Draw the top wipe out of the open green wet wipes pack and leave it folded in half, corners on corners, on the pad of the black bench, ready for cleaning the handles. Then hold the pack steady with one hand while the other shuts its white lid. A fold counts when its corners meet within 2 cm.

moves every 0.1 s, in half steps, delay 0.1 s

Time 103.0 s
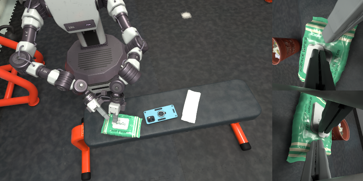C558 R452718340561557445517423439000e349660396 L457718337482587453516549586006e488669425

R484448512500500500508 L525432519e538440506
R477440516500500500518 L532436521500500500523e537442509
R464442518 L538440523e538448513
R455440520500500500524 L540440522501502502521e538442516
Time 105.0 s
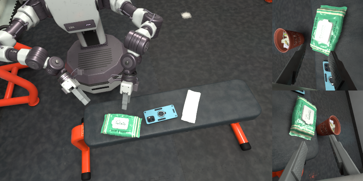C558 R430688350561557445517423438050e325640398 L474689346482586453516550585050e507641433

hold
hold
hold
hold
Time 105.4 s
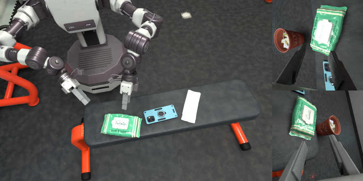C558 R430688350561557445517423438050e325640398 L474689346482586453516550585050e507641433

done
